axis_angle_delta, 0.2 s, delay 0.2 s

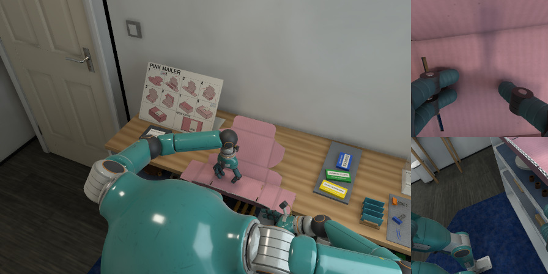R 292 -143 869, 0 89 -46, 94 -17 -31, 126, tips 0 -75 145, 12 74 147, -12 74 147. L 477 48 839, 7 1 -100, -18 -98 -2, 42, tips 0 29 144, 12 -29 147, -12 -32 146. Base. Camera -424 -283 1890, 68 33 -65, 42 -91 -1

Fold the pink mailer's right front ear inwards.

right position: 5.4 1.2 1.8; rotation: -0.10 0.08 0.99 0.5; thumb: 0.0 0.0 0.0; index: 0.0 0.1 0.0; middle: 0.0 0.0 0.0
left position: -0.1 0.1 -1.1; rotation: 0.69 0.42 -0.59 0.3; gripper: 4.3; thumb: 0.0 0.2 0.1; index: 0.0 0.0 0.0; middle: 0.0 0.2 0.1
base: 0.0 0.0 0.0
